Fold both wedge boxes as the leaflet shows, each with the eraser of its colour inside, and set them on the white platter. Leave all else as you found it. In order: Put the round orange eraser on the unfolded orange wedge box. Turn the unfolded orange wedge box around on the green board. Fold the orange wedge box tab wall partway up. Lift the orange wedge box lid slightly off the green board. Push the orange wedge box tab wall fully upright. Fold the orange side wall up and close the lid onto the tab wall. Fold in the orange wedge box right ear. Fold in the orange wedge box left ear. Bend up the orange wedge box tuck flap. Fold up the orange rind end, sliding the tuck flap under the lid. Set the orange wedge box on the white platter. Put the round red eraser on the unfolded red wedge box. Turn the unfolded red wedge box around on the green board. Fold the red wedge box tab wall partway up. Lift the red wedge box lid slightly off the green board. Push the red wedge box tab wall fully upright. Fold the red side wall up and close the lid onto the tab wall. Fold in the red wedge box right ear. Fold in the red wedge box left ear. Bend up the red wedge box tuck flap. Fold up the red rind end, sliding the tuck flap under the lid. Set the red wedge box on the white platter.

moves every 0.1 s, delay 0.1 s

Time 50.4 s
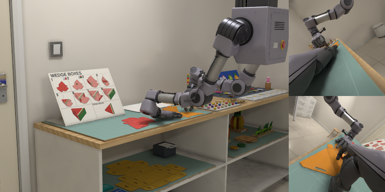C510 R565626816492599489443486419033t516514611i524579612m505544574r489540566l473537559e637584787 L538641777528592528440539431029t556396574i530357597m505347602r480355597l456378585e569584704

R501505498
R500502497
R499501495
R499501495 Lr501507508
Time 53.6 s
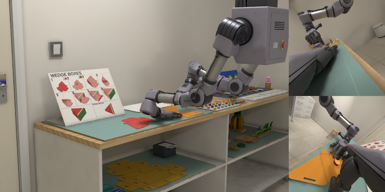C510 R562617814492599489442486419033t515513611i524579612m505544574r489540566l473537559e633583785 L538641777528592528440539431029t556396574i530357597m505347602r480355597l456378585e569584704

R505498511500502500500 L501505498
R502495511499504500500 L502504499
R496492511499508501500 L502502499
R491490512499513501500 L502502500
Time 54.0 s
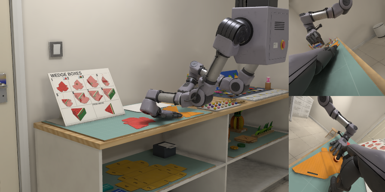C510 R562615819491599488438485423033t515513611i524579612m505544574r489540566l473537559e635583790 L538641777528592527440539430028t556396574i530358598m505348604r480357599l456378585e570584704

R488489512499516501500 L502503500i500500499
R488489511499517501500 Li500499499m500508508r501504504
R491490510499514501500 Lm500507507
R494493507499510501500 Li500499499r501503503
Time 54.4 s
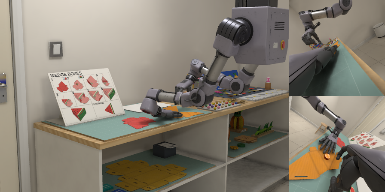C510 R558611823488599489423484438033t515513611i524579612m505544574r489540566l473537559e636583790 L538640777528592526440538430028t556396574i530357597m505349605r480358600l456378585e570584704

R497496504500505501500 Lm500506506r501502503
Lr500502502
Lm500506506
Lm500505505
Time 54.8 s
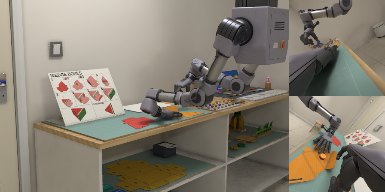C510 R556610824486598490420483443033t515513611i524579612m505544574r489540566l473537559e636583790 L538640777528592526440538430028t556396574i530357597m505349604r480357600l456378585e570584704

Lr500502502
Lm500505505r500501501
R502502499500498500500 L501505499m500505505
R505505496500495500500 L501506498m500504504
R509510492501491499500 L500508498
R512514489501487499500 L500509497
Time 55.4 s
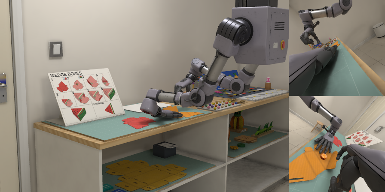C510 R557610824486598489422483440033t515513611i524579612m505544574r489540566l473537559e636583790 L538641777528593526440538430029t556396574i530357597m505347602r480356598l456378585e570584704

R514516487501485499500 L500509497
R515516487501485498500 Li500501501l501502502
R513516488501486498500 Li500501502m500507508
R509515491501490499500 Lr501504505l500502501
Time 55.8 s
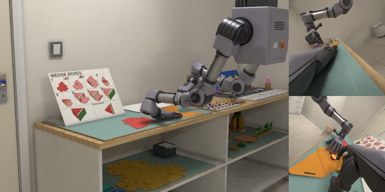C510 R564617818491599489437485424033t515513611i524579612m505544574r489540566l473537559e637584788 L538642777528592527440539430031t556396574i530356595m505345600r480354595l456377585e569584704

R506515494500494500500 Li500502503m500508509r501505506l500501500
R503515497 Li500501502
R501512499 L501506498i500501501m500509510r501506507l500501501
R500506500 Ll501502503
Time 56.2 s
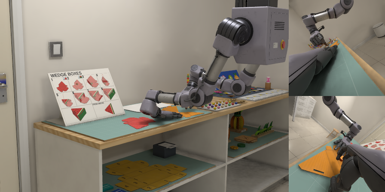C510 R566623816492599488443486419033t515513611i524579612m505544574r489540566l473537559e637584787 L538642776528592527440539430031t556396574i530355595m505345600r480354595l456378584e569584704

Li500502503r501506507
Li500503503r501506507l500501501
Li500501501r501506507l500501501
R501502500 Li500502501m500509509
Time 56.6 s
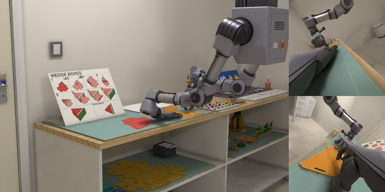C510 R565625816492599488443486419033t515513611i524579612m505544574r489540566l473537559e637584787 L538641777528592527440539430030t556396574i530356597m505346601r480354597l456378585e569584704

R501505500 Lr501505506l500500501
R501507500501499499500
R500507500 Li500503503m500510510r501505505
R500505499 Lr501505506l500501500
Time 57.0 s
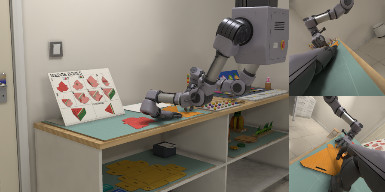C510 R566627816493599489443487419033t515513611i524579612m505544574r489540566l473537559e636584787 L538642777528592527440539430030t556396574i530357596m505346601r480354596l456378585e569584704

R500503497 Lr501505505l500500499
R499501495 Lr501507507l500501500
R498501495 Lr501508507l500501502
R499501495 Lm500510510r501507507l500500501
